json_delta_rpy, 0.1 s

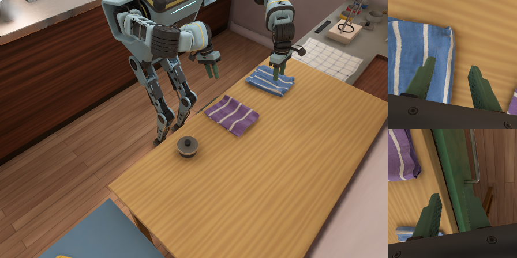R 394 -44 930, 42 0 -91, -91 -1 -42, 32. L 645 123 977, 17 2 -98, 0 -100 -2, 46. Base. Camera 988 -848 1745, -42 47 -78, 74 68 1

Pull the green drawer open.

{"right": {"position": {"x": -2.1, "y": -0.1, "z": -20.3}}}
